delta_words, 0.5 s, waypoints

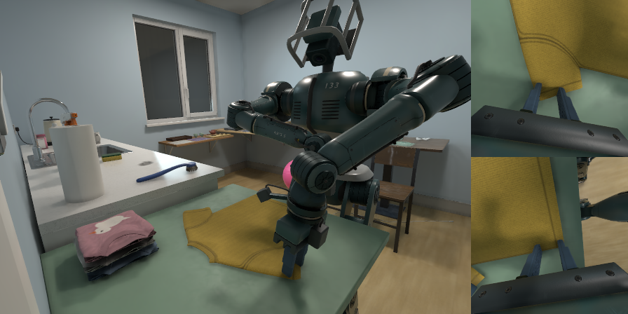R 219 328 608, 0 100 0, 72 0 70, 32. L 103 326 408, -12 98 13, 72 0 70, 32. Base. Camera 1182, -1 23 97, 100 5 0

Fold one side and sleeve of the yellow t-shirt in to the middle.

R down 1 L right 1 down 1 tipaway 0 close 1 B500500500
